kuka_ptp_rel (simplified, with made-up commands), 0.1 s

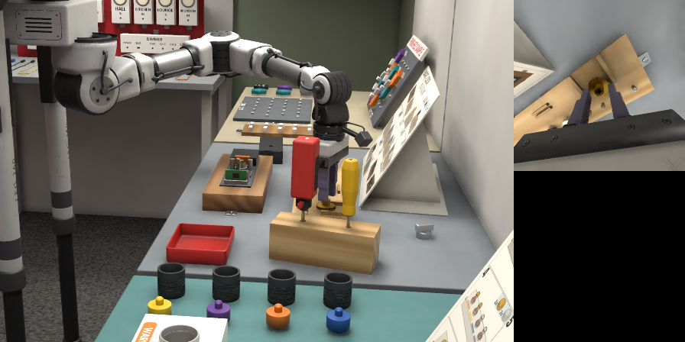R joints -52 98 94 103 -96 -84 -27, 747 11 915, 1 1 -100, -38 -92 -1, 31. Torso joints 643. Base. Camera 719 -1506 1405, -8 96 -28, 100 9 2

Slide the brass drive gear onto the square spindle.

PTP_REL {A1 0.06, A2 -0.46, A3 0.40, A4 -0.03, A5 0.53, A6 0.28, A7 -0.05}
